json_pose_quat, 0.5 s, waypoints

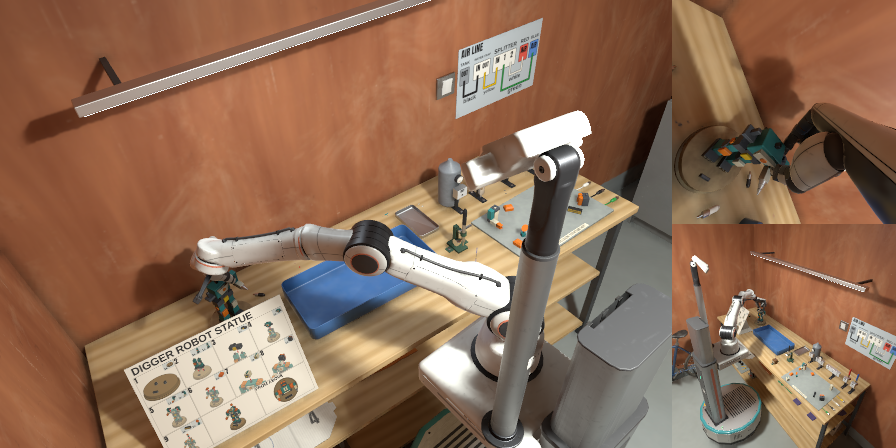R 772 433 183, 16 -41 -90, 95 32 2, 8, tips 23 45 176, 22 86 179, 9 64 89, -14 61 80, -31 60 72. Base. Camera -339 650 1251, 66 -37 -65, -58 -81 -12
{"arm": {"position": [0.772, 0.433, 0.183], "rotation": [0.187, 0.571, 0.790, -0.122], "gripper": 0.008, "thumb": [0.023, 0.045, 0.176], "index": [0.022, 0.086, 0.179], "middle": [0.009, 0.064, 0.089], "ring": [-0.014, 0.061, 0.080], "little": [-0.031, 0.060, 0.072]}, "base": [0.000, 0.000, 0.000]}

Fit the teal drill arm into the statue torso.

{"arm": {"position": [0.771, 0.434, 0.180], "rotation": [0.172, 0.573, 0.793, -0.117], "gripper": 0.000, "thumb": [0.025, 0.053, 0.174], "index": [0.023, 0.079, 0.177], "ring": [-0.015, 0.061, 0.079]}}
